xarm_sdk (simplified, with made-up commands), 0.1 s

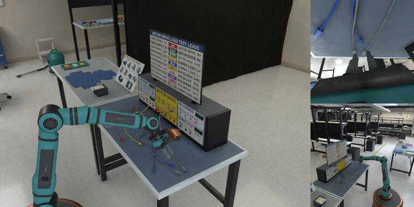R 728 -375 76, 20 -53 -82, 94 35 0, 26. Camera -125 -1305 1070, 56 69 -46, 77 -64 -2
arm.set_servo_cartesian([728.1, -375.0, 76.3, -179.9, 34.8, 110.7])
arm.set_gripper_position(198)

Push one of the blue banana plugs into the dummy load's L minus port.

arm.set_servo_cartesian([728.8, -375.6, 72.4, -180.0, 37.0, 111.1])
